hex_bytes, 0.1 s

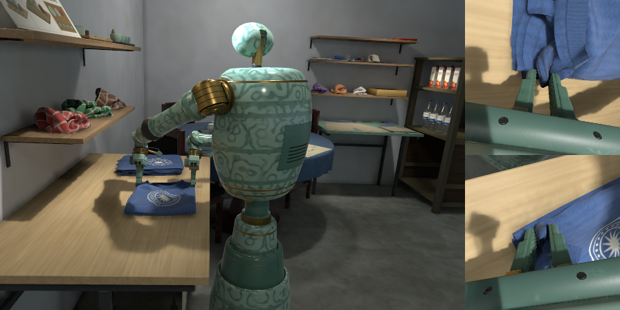R -157 563 1555, 1 87 -49, 5 -49 -87, 19. L -400 557 1527, 2 92 -38, 6 -38 -92, 19. Base. Camera 1397, 1 26 97, 100 -5 0

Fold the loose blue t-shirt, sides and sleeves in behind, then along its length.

7F97FB80486F8017FDD4B8047F781384480B808D43800800800
